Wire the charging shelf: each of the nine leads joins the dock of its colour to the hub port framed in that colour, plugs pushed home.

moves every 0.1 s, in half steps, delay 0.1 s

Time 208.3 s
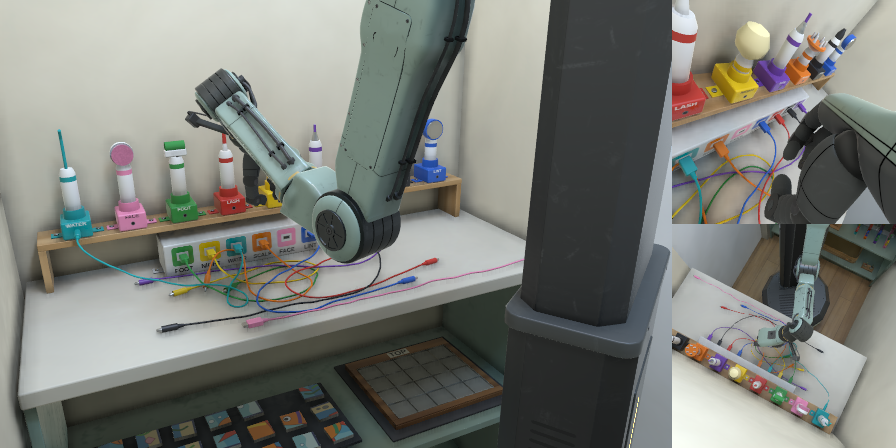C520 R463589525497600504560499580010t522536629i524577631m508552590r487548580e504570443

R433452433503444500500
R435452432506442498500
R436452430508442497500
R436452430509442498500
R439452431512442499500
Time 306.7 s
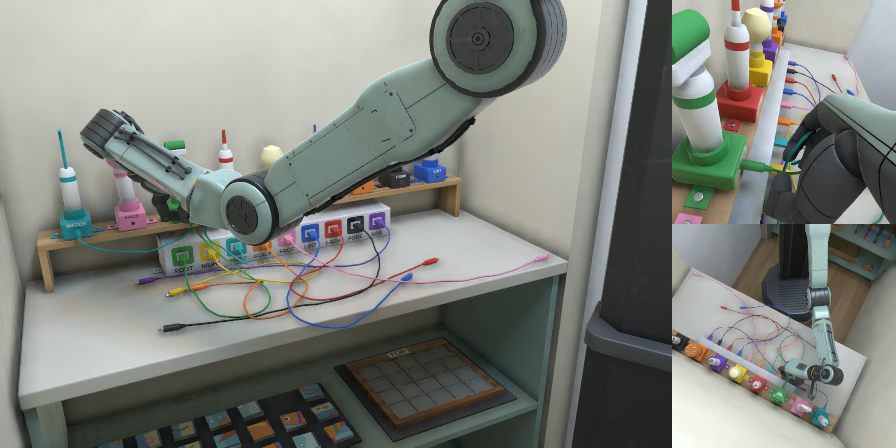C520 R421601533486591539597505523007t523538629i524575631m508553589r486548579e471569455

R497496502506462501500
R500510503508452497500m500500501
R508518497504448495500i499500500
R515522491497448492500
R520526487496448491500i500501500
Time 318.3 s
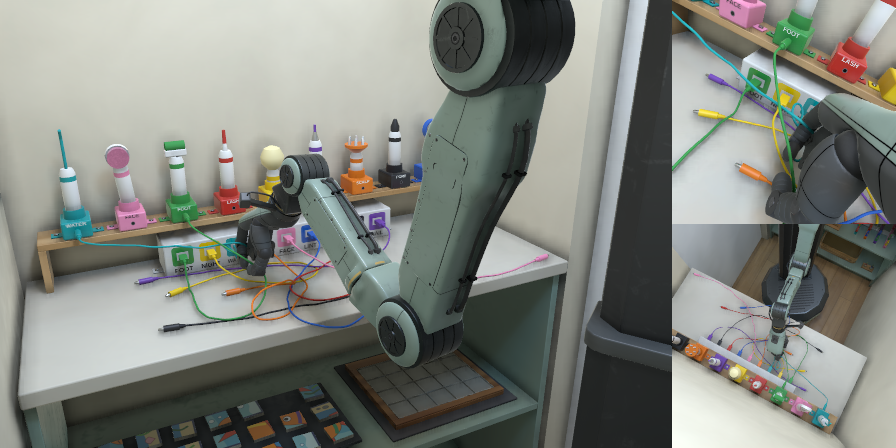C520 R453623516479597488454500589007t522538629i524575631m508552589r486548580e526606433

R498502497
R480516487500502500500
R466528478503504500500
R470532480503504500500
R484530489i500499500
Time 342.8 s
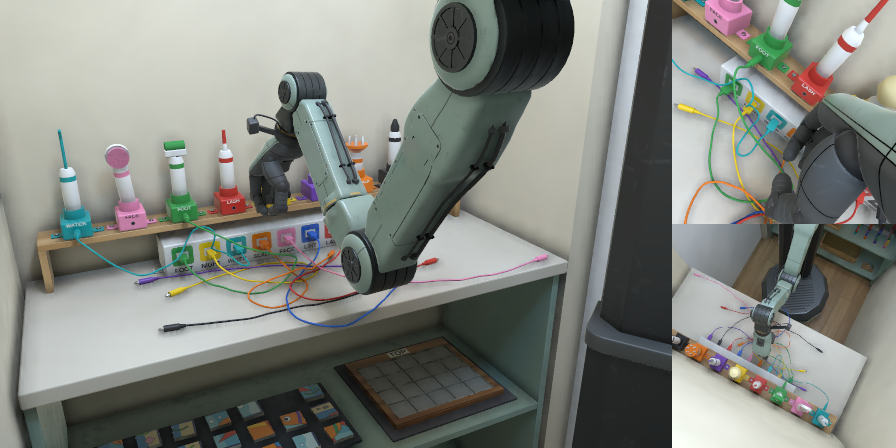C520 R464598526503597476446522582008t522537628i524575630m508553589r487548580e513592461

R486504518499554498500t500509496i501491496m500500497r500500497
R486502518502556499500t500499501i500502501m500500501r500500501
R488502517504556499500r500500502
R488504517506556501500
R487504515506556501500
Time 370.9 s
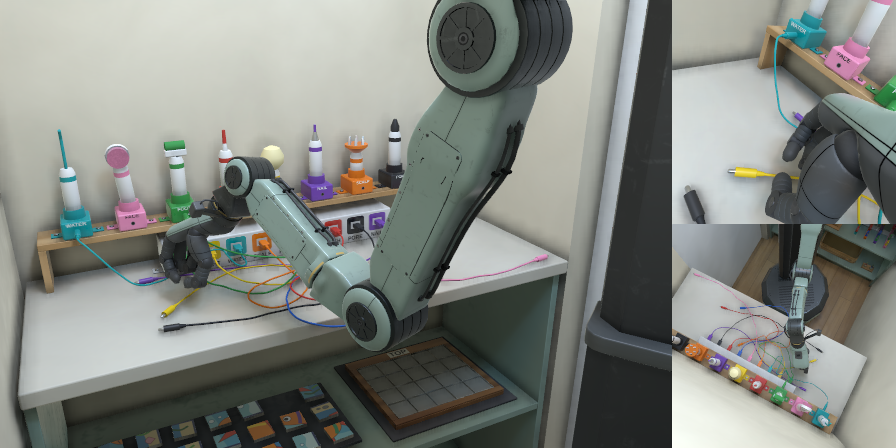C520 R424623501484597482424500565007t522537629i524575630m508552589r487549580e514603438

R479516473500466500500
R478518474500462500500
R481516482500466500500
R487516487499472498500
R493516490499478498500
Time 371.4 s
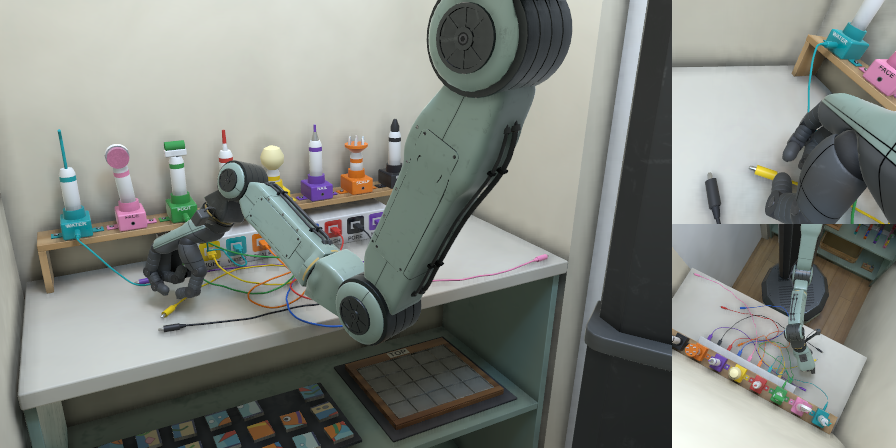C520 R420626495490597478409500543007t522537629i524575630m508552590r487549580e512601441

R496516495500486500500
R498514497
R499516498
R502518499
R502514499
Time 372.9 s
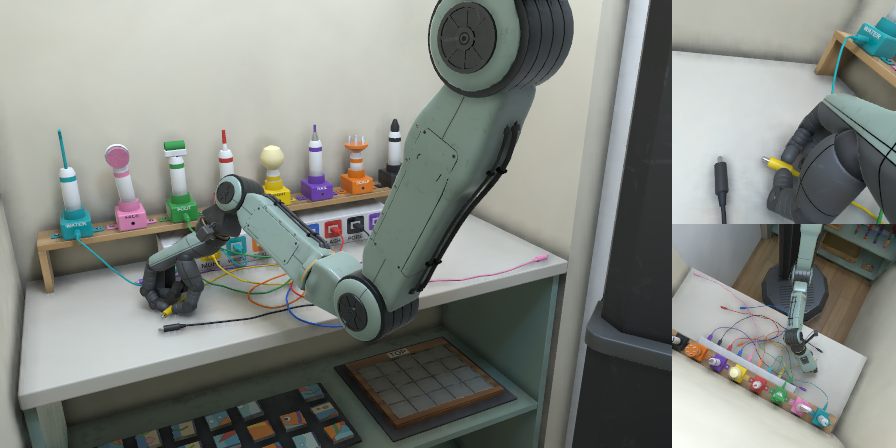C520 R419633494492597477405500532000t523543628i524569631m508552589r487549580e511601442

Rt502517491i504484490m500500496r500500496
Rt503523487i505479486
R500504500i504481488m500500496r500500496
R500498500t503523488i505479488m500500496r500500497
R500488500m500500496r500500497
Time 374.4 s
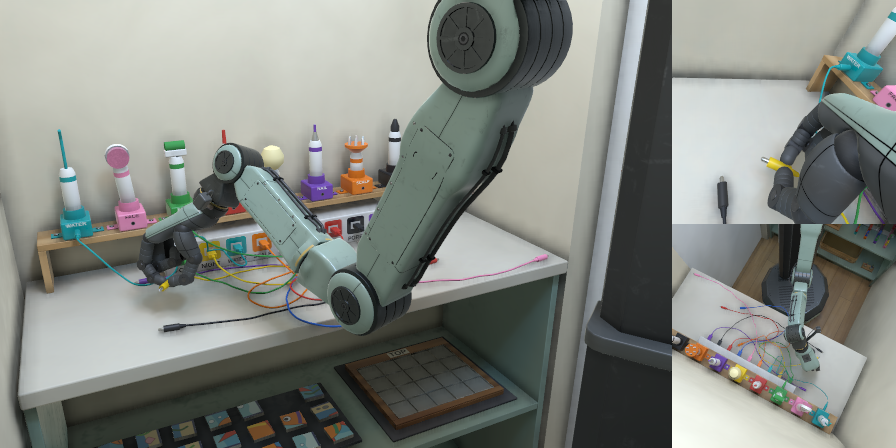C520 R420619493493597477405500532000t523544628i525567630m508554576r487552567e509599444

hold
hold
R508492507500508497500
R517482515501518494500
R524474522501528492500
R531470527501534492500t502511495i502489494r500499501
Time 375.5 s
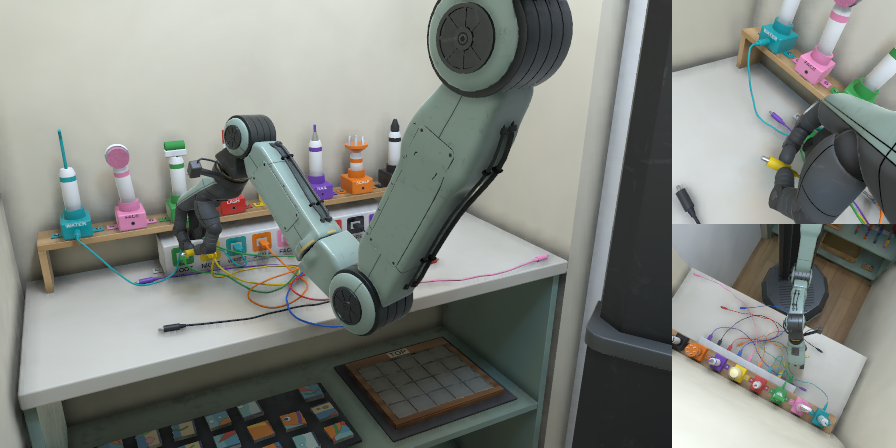C520 R432608503491598481431507572000t522544628i527567630m508555576r487551567e510599444

R539474538499548498500
R539478538498548501500
R538482539500550503500
R538484539498550501500
R536484540500548503500
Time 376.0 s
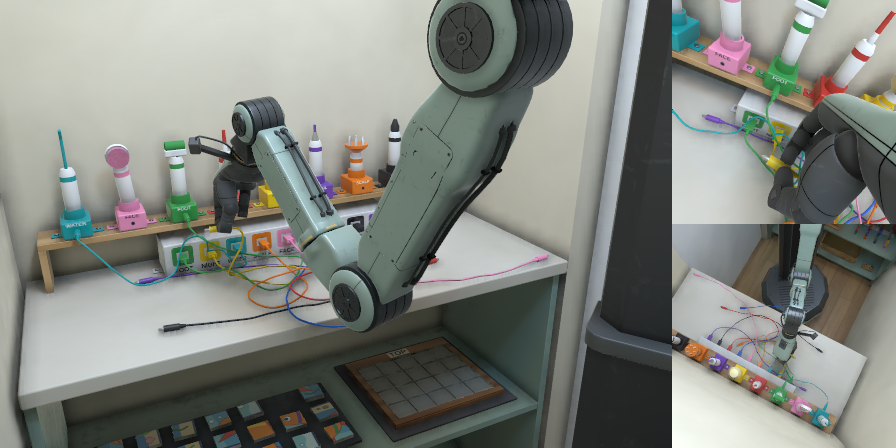C520 R442601514482597486472508596000t523544628i525567630m508555576r487551567e510599445

R537488542501548504500
R538490544501548504500
R537490545501548504500
R535490546501548504500
R534494547502550503500
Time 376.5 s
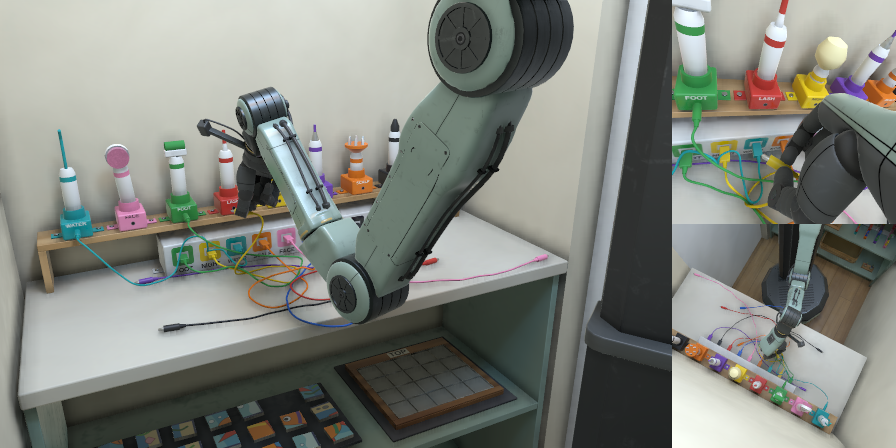C520 R452597526473596497518509598000t523544628i525567630m508555576r487551567e509597449

R535496549504550505500
R534500547501548504500
R535506546500548503500
R536512543496548501500
R536520540492548499500
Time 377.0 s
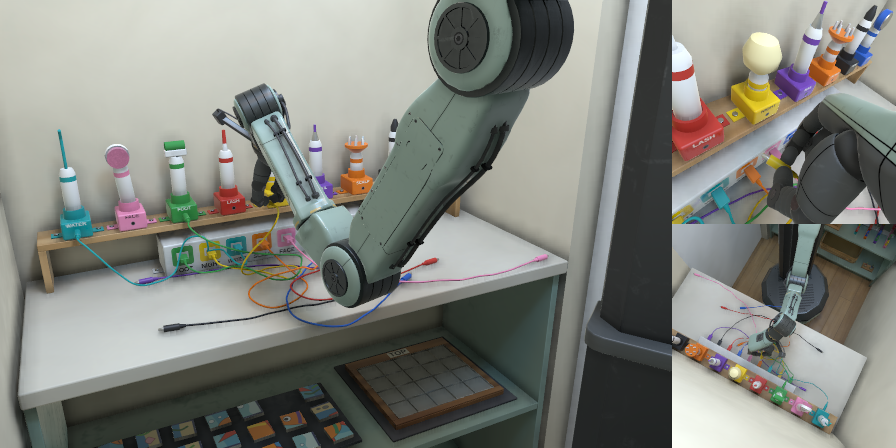C520 R463597542470595512564510576000t524544628i525567630m508555576r487551567e506594454

R534524537489548499500t503520488i504481488
R530526535488544497500t503522486i505479486
R519524538488534497500
R507518542490524497500
R495508536493512498500
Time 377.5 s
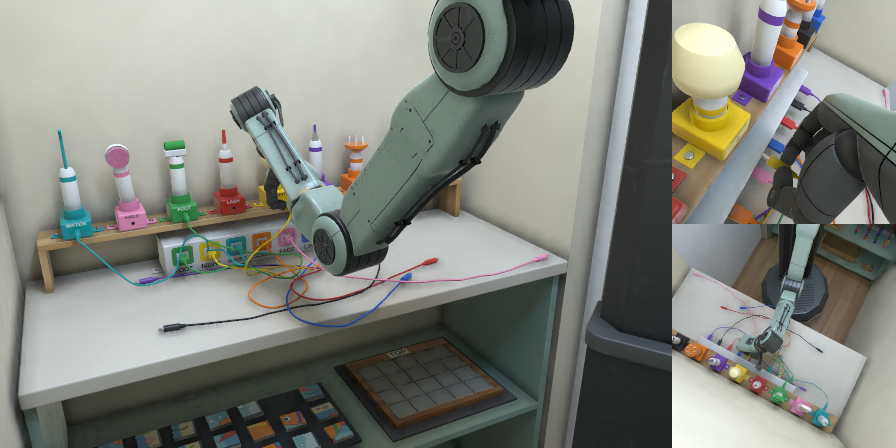C520 R471604553477597512589516544000t524544628i525567630m508555576r487551567e503586465

R491502527499504498500
R494498515
Rt503521487i505481487
Rt502517490i503484490m500500499r500501499
Rt502513493i503488493m500501497r500501498
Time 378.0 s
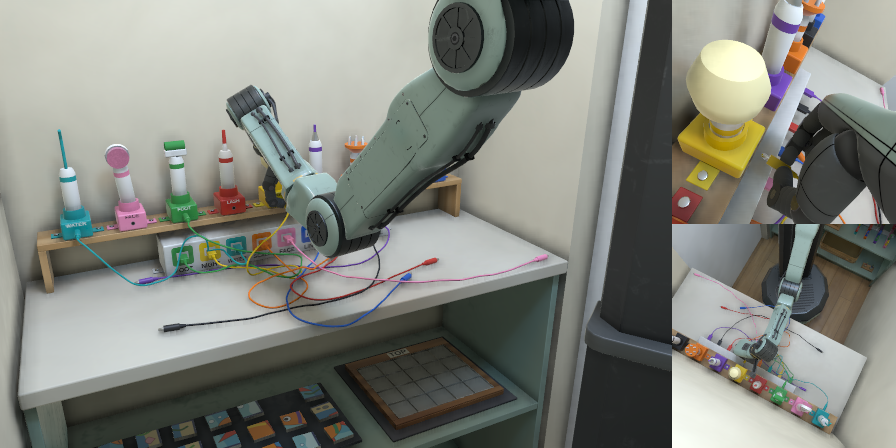C520 R469605558478597511590516540000t524544628i525567630m508555576r487551567e500580470

Rt501509495i502491495m500500498
Rm501500500
Ri499491494m500499502r500500501
hold
hold
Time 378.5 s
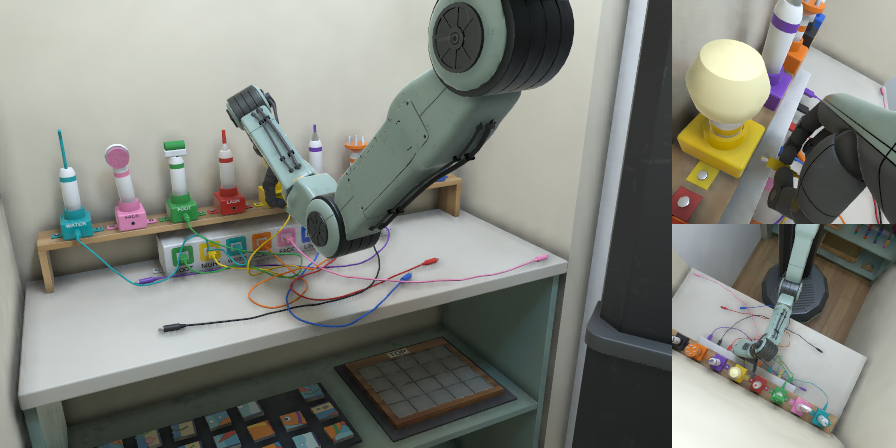C520 R469605558478597511590516540000t523544628i526567630m508554575r487552566e500581470

R496502505497504500500
R493504508497506500500
R495502506
R496500505500502500500t502510495i500491494
R498498507
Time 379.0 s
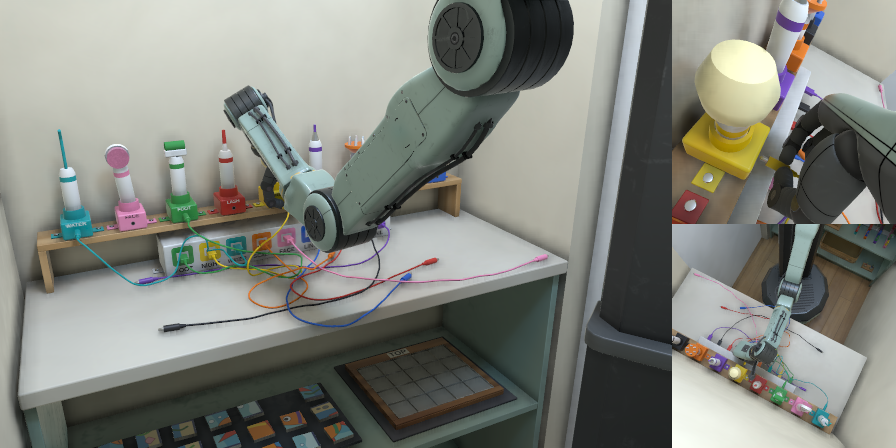C520 R468605559479597511591516537000t523544628i526567630m508554575r487552567e499579472

R498498507
R498500507i502491495
R496500508t502511494i502490494
Rt503514493i503488493r500499501
Rt503516491i503485491
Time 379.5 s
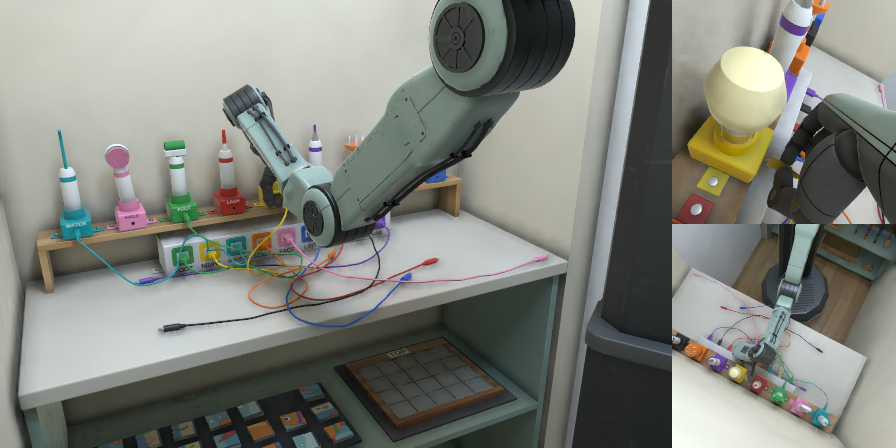C520 R468605560479597511592516537000t523544628i525567630m508554575r487552567e498577473

Rt504518490i503483489
Rt504520488i502480486
Rt505522486i504479485
hold
hold
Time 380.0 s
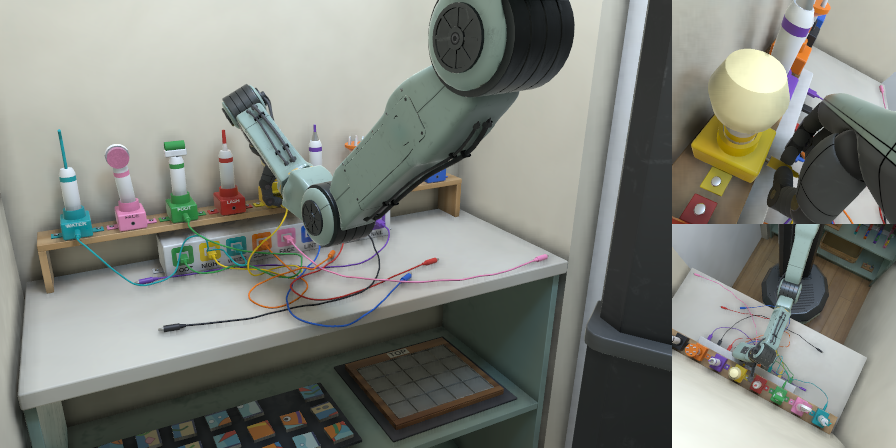C520 R467605560479597511591516537000t524544628i525567630m508554575r487551568e498577473

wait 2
R499500506500502500500
R497498510500504500500
R494498512503510500500
R493498513503514500500
R494500515503510500500
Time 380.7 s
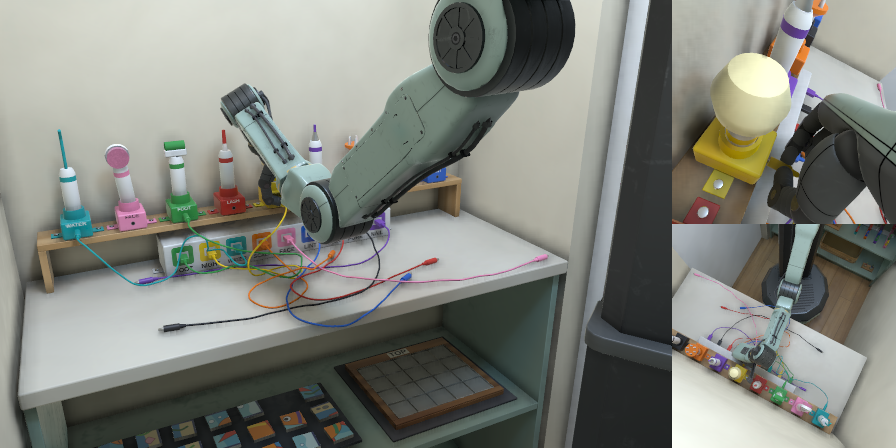C520 R467605561479597512593516534000t523544628i525567630m508554575r487551568e497576474

R496500518
R495500516
R495500516
R495500516
Rt504522486i505478484
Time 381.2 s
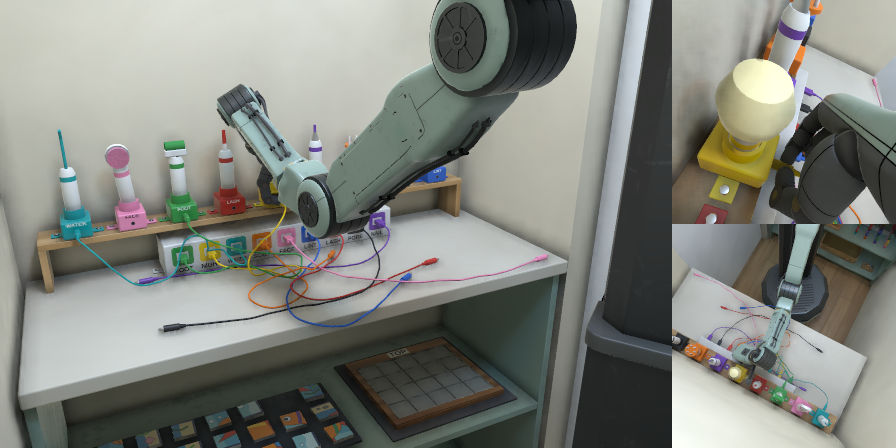C520 R466605562480597514594515530000t522545627i524568631m508554575r487551568e496574475

hold
hold
hold
R498500507t504516491i504483489
R500500503t501506497i501493497
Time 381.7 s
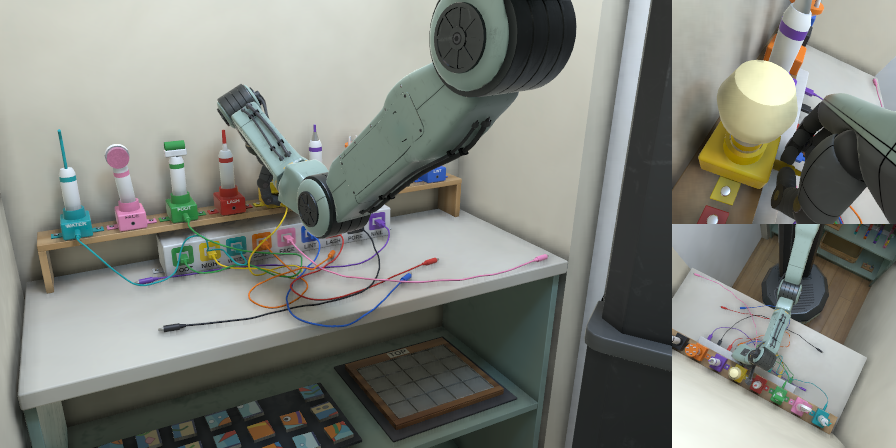C520 R466605563480597515594515530000t520545627i525568631m508554575r487551568e496574475

R498500501t500499500i500500501
R498500501i500501500
R498500501t500499500
Ri500501500
Rt501497500i500503500
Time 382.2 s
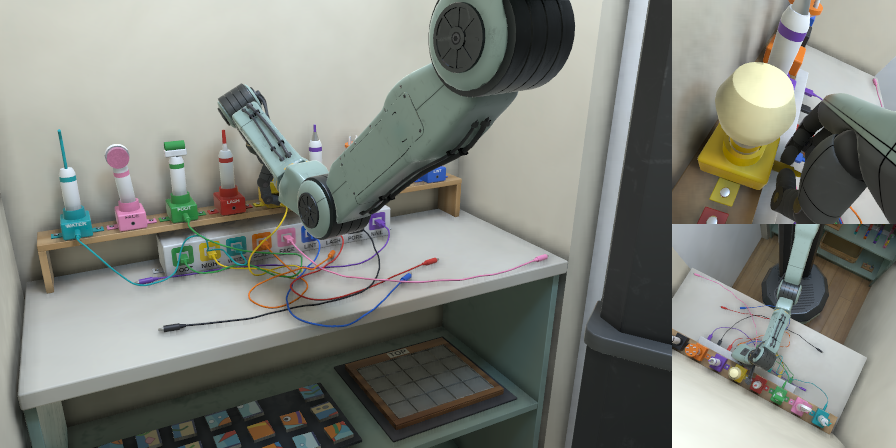C520 R467604563479597515594516530000t520544628i524569631m508554575r487551568e496574475

Rt501493500i499507499m500499504r500499503
Rt502493501i499507499m500498508r500498507
Rt501497501i499504500m500499510r500497508
Ri500500501m500499508r500498507
Ri500499500m500500506r500499505
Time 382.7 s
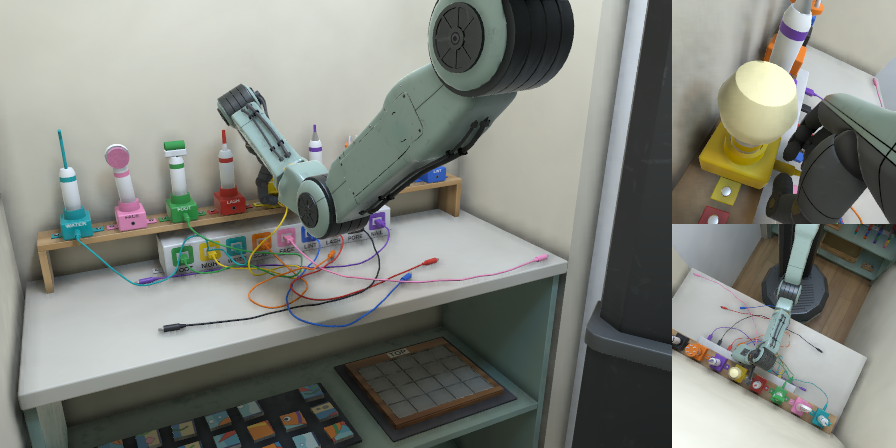C520 R466605563479597515594515530008t522537628i524576630m508552581r487550573e496574475

R504500492m500500503
R508498484m500501502r500500502
R510498477
R511500474
R511500474503498500500m500500501
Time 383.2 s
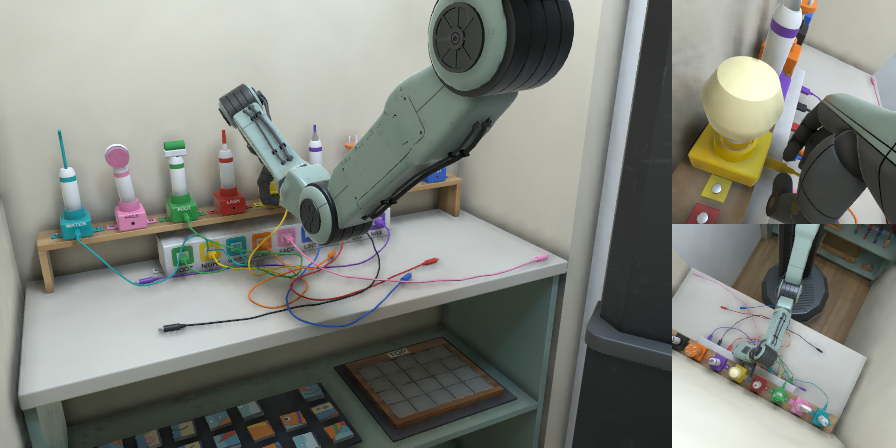C520 R468604560479597515594516530007t522538628i524575630m508553589r487548579e497577473

R510500477506498501500
R507500487504498499500
hold
hold
hold
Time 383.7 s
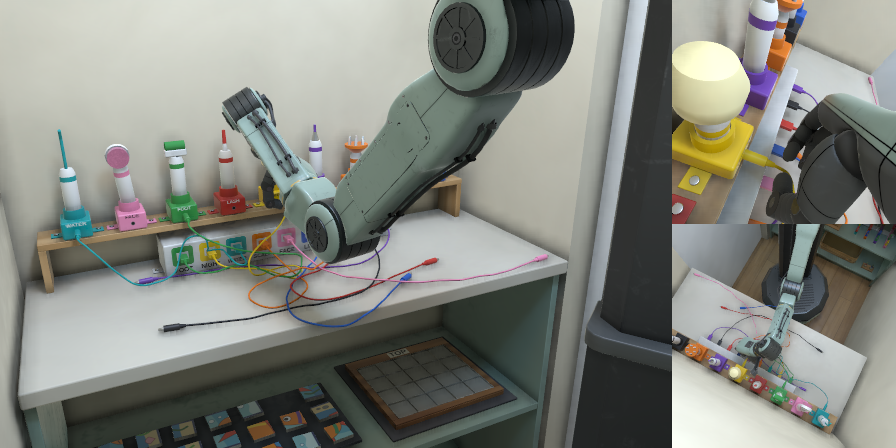C520 R470604555479596517594515532007t522538628i524575630m508552590r487548580e500582468

R502482493506496501500
R507466490511490501500
R516468495505480504500
R524478505495468504500
R530494510497454502500
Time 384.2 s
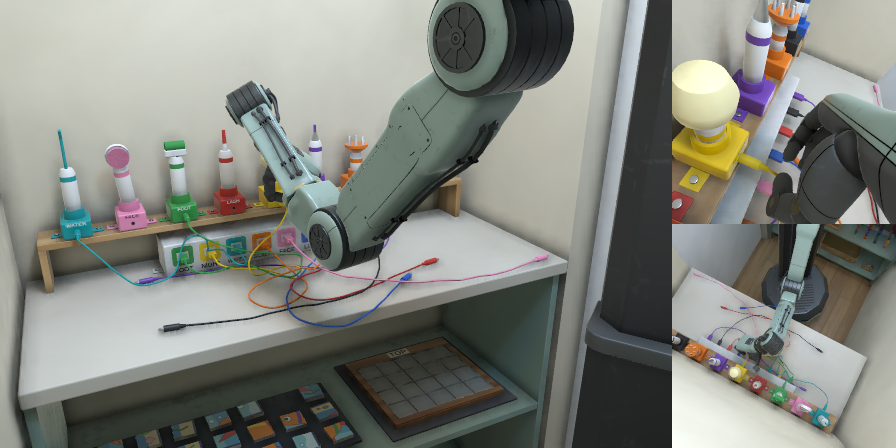C520 R471599554476595520590514540007t522538628i524575630m508552590r487548580e502584466

R536506510500446503500
R540512502500442503500
R543514497498442501500
R545516493496442501500
R547518492496442501500
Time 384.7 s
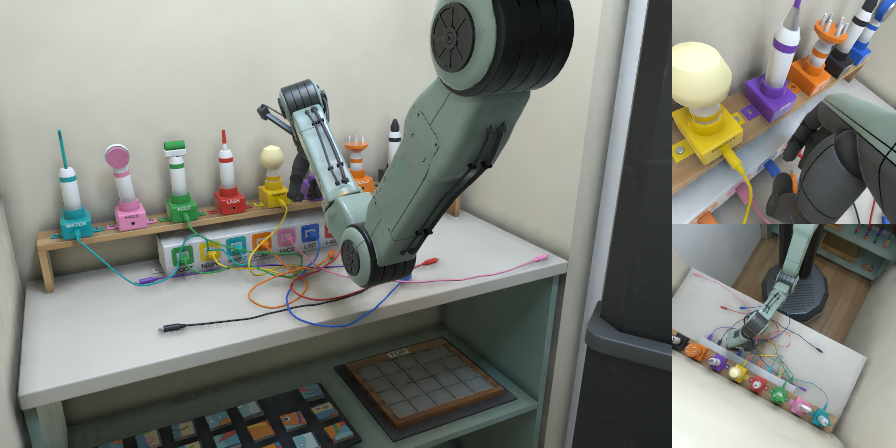C520 R481600555469595502559517579007t522538628i524575630m508552590r487548580e515591464

R547522489497442502500
R547524486500442503500
R551526484502442503500
R552528483506442505500
R552534483510444510500
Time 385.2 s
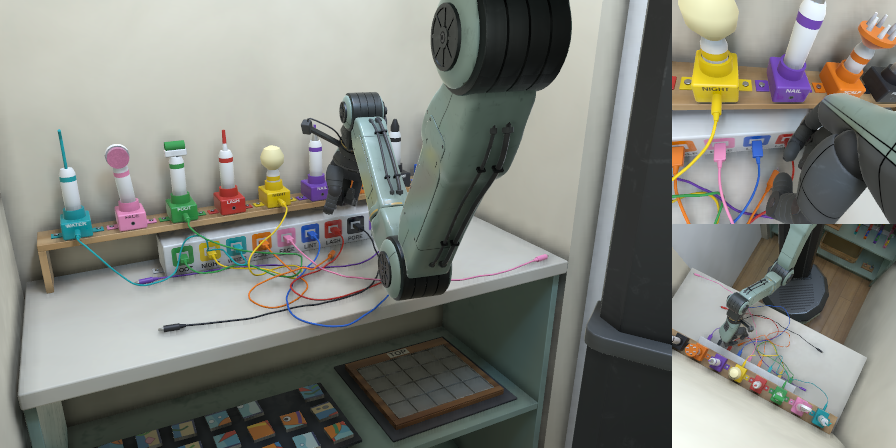C520 R494606551472595484507519598007t522538628i524575630m508552590r487548580e529596461

R552542483514446512500
R552556483517448512500
R548570483517456512500
R531574488512472509500
R516570495506486505500
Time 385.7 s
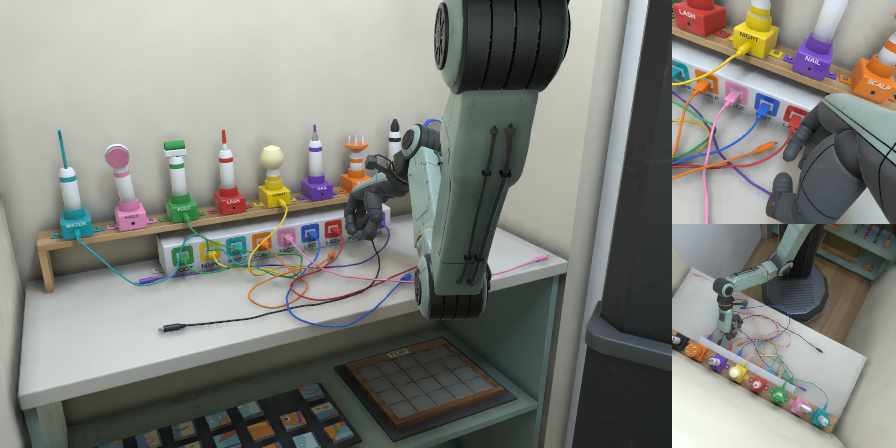C520 R507618546472594482461506592007t522538628i524575630m508552590r487548580e541601452

R504556499
R500540500
R499524498
R500512497i500498500
Rt500503501i500495500
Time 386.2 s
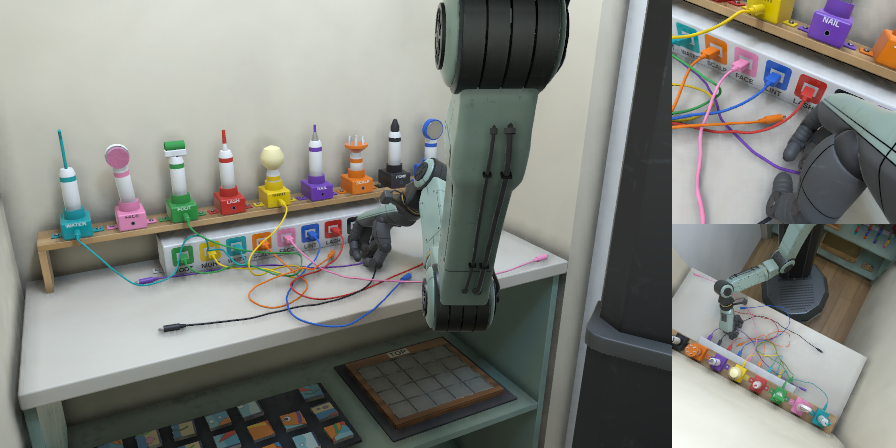C520 R511633545470594483452500588007t522538628i524575630m508552590r487548580e543603448

Rt500503501
Ri500495500
R498508501t500502501i501495501
Rt500502500i501495500
Rt500503500i501495500
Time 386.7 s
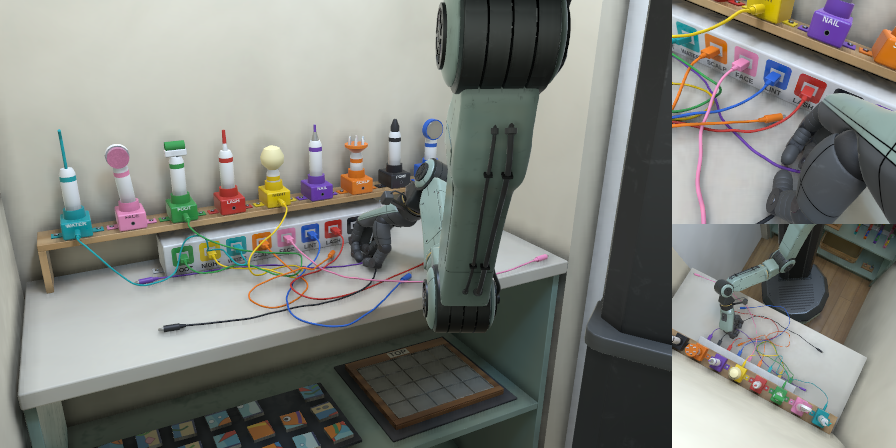C520 R511633545470594484452500588001t523541628i524569631m508552590r487548580e543603448

Rt499503501i500495500
Rt499503501i500496500
R499506498t499503501i500496500
Rt499503501i500496499
Rt499504501
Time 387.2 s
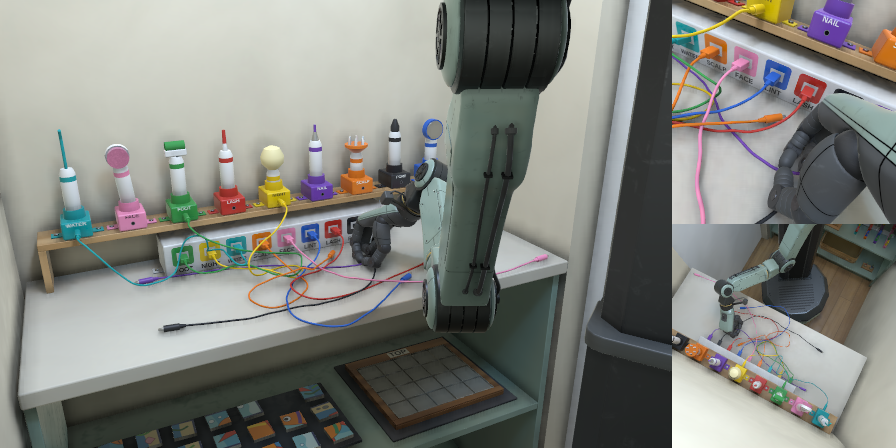C520 R511633545470594484452500588000t523544628i525562630m508552590r487548580e543603448

hold
Rt499504501
Rt500504498i501495497m500500499
Rt501513493i503486491m500500497r500501497
Rt503521486i505478483m500499496r500500496
Rt503524484i505477481m500500496
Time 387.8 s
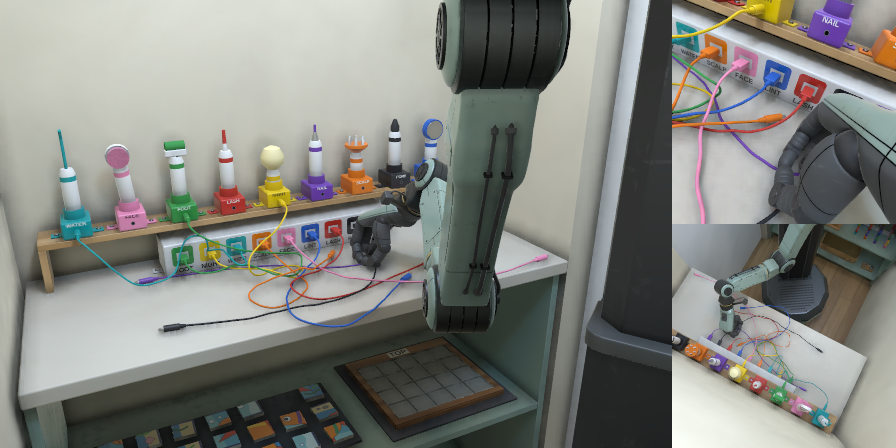C520 R511633545470594484452500588000t523546628i525561631m508553588r487549578e543603447

Rm500500496r500500497
R497498500t503524485m500500496r500500497
R499486498m500500496r500500497
R504476499i505476481m500500496r500501497
R510472500t502521487i504479484m500500496r500501497
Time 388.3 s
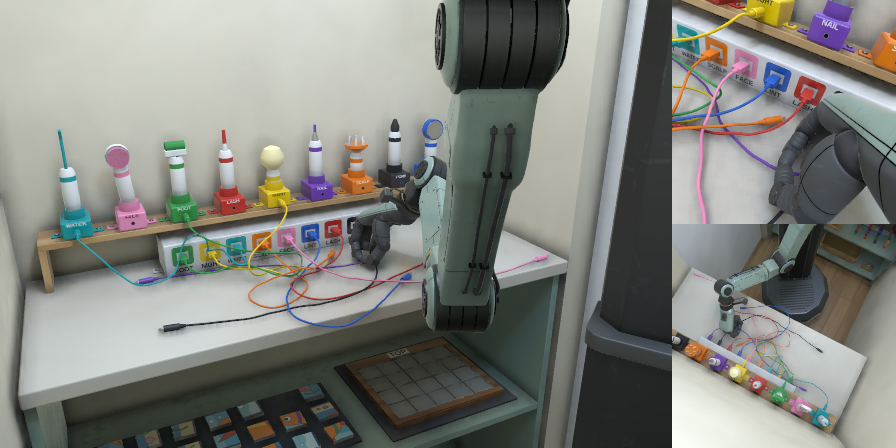C520 R511632545470594483452500588000t523547628i526561631m508552581r487548573e543603448

R514470499t502517490i504482487m500500496r500501497
R516472501t501513493i503486490m500500497r500501497
R524480505t501512494i503487491m500501497r500501497
R534486509r500501498
R540490510m500502499r500502499
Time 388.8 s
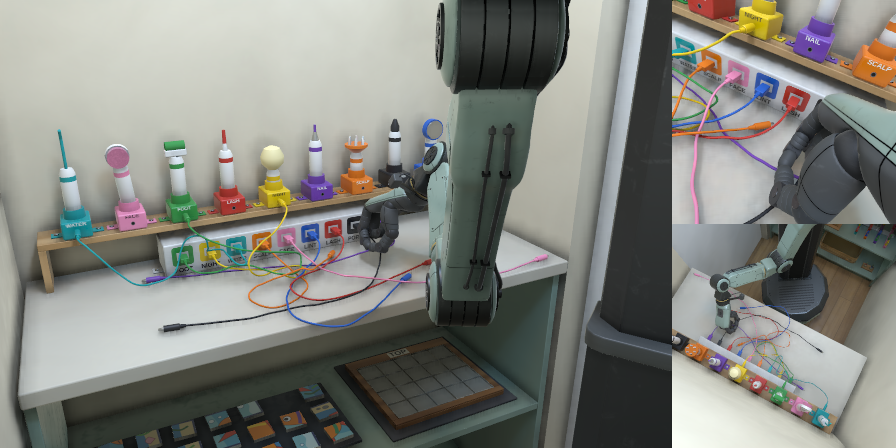C520 R515625545470594484452500588000t523547629i525561631m508553576r487550568e544602450

R541492511t501512493m500501500
R541492511
R540490510
R540490510
R540494510
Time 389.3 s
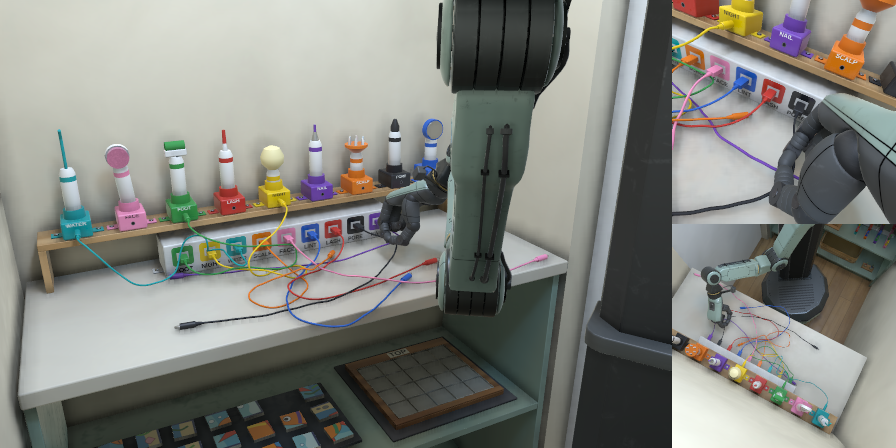C520 R527622549470594483452500588000t523547629i525561632m508554575r487552567e548600454

R541498511
R540502512
R540506512
R540504512t501513493i503486490
R541504511t502516491i504484488
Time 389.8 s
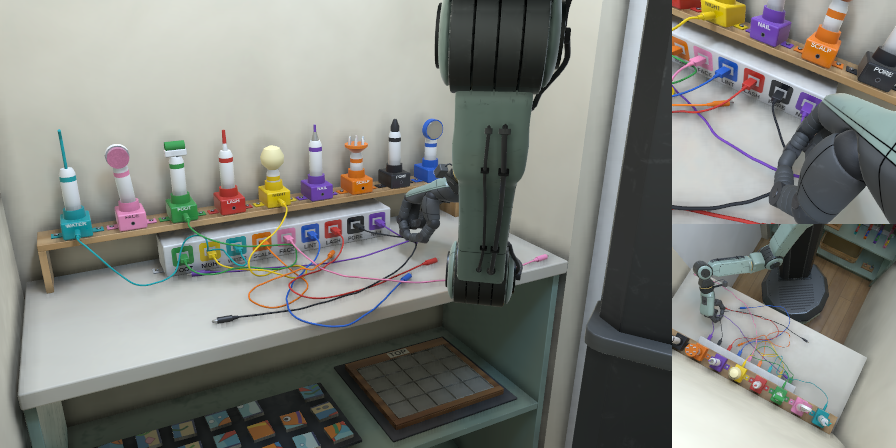C520 R539623552470594483452500588000t523547629i525561632m508554575r487552567e553598458

R541506511t502518489i504482486
R541506514t503520487i505479484
R541506514t503523485i505478482
R537512512t503525483i506476479
R531518511
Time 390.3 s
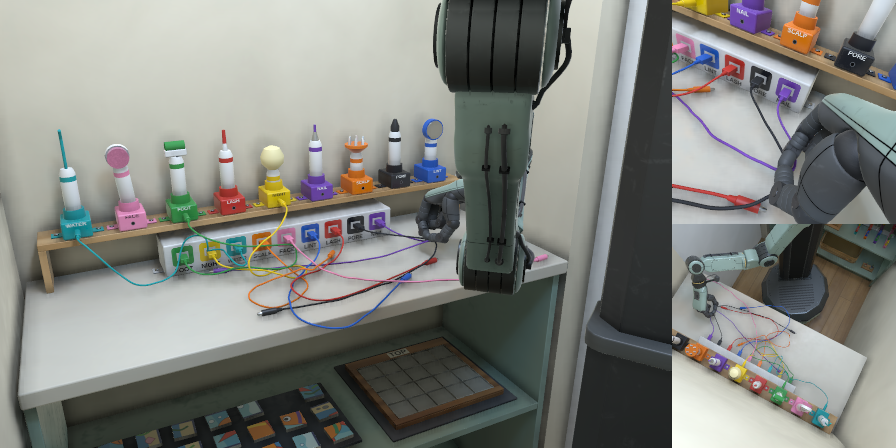C520 R550624556470594483452500588000t523547629i525561632m508554575r487552567e558595462

R530522510
R527520509t503524484i506476480
R518512507t502516489i504484487m500500502r500498503
Rt500500496i500502495m500498509r500497508
Rt499489500i498515499m500499509r500499508
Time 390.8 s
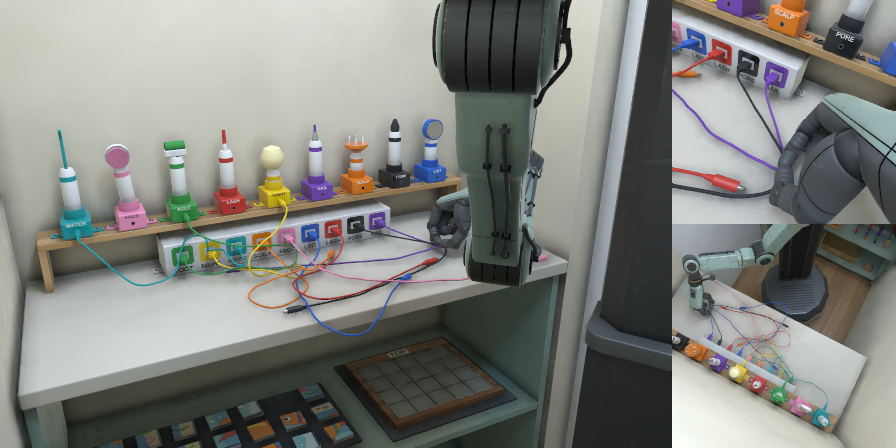C520 R556629558470594483452500587000t523547629i525562631m508554577r487551569e561592465

Rt499486501i498517500m500499510r500498508
Ri498516501m500500506r500499506
Rt500495501i499510500m500499504
Ri500501500m500500502
Rt500497500i500501500
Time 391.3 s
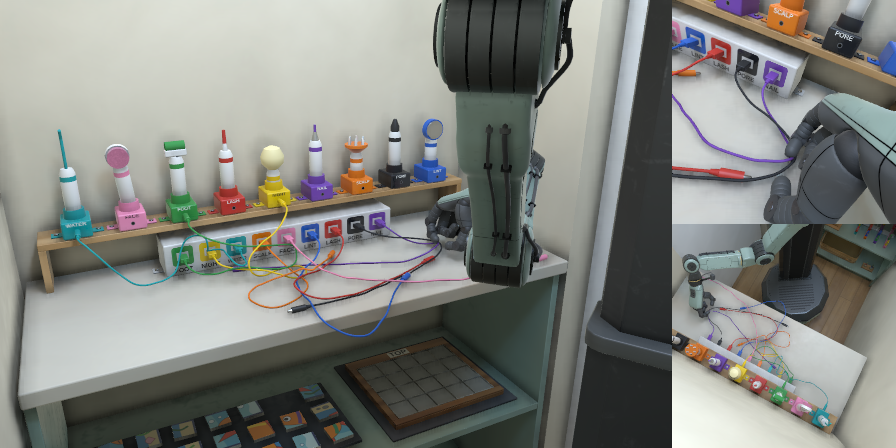C520 R556629558470594483452500588014t522534629i523582630m508552588r487548580e562592464

R499498498t500493500i499503500
R500496500t500490500i499507500
R500492500t499489504i498509504
R500490500t497490509i497510509
R500488500t497492510i498505508
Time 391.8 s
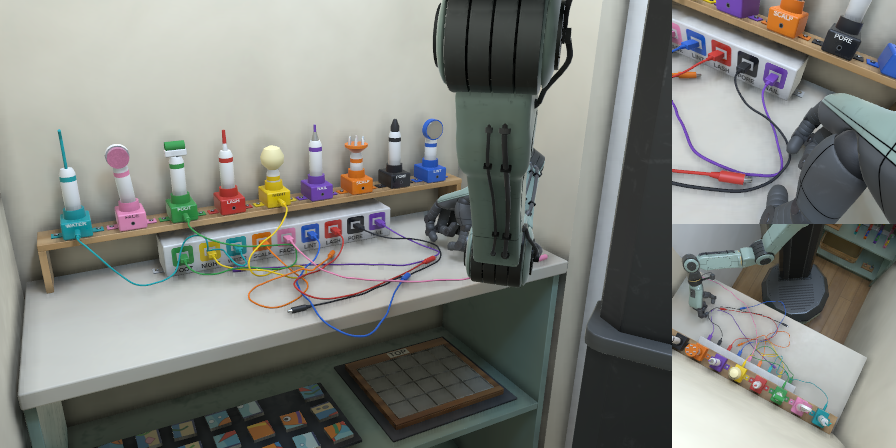C520 R556628558470594483452500588030t522522631i521590633m508552589r487549580e562592465

R500486500t498495507i498505507
R500490500i499502503
Ri500502502
hold
hold
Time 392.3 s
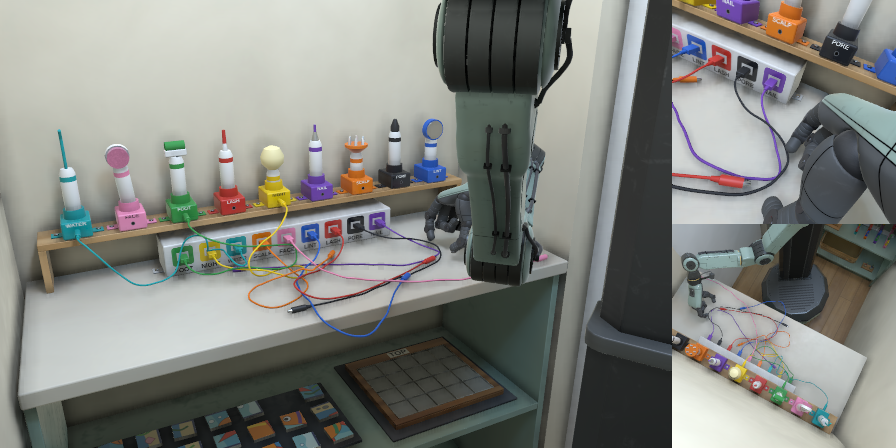C520 R556626558470594483452500588040t519516640i519597642m508552589r487549580e562592465

R500492500t501500500
R500484500
R500488500
hold
hold
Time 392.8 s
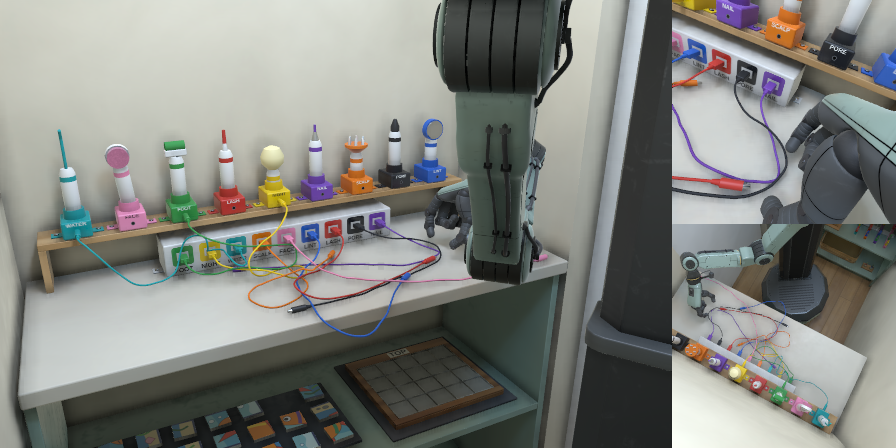C520 R556624558470594483452500588040t520516640i520597642m508552589r487549580e562592465

R500482500t501503494i501497494
R497460500t502507488i502493488
R485444497498504497500t502509490i502491490
R467440493495510494500t501510494i502491495
R436456486493520488500t500510498i501490499
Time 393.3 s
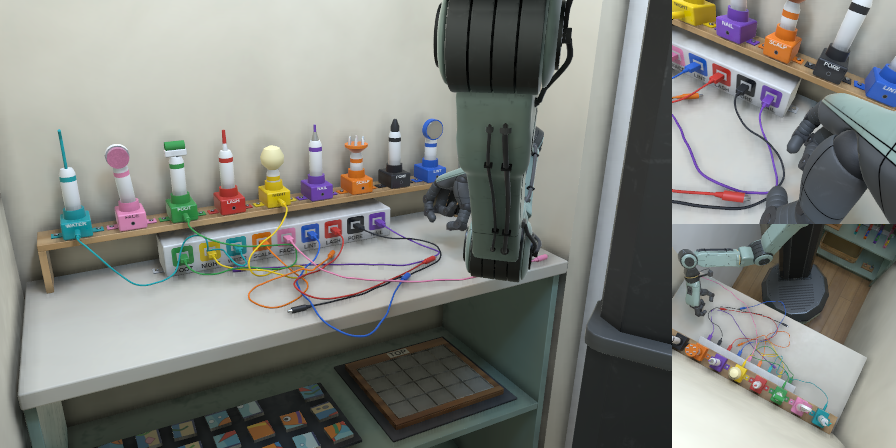C520 R554614558471594483454502589027t522524630i522588631m508552589r487549580e561591467

R407480478491530482500i501490500
R395500472494536482500t500504500i500495500
R397510471499538486500t501504500i501495500
R400520468505536491500t500502501i500499500
R404530467510534493500t500502498i501493497m500500499r500500498
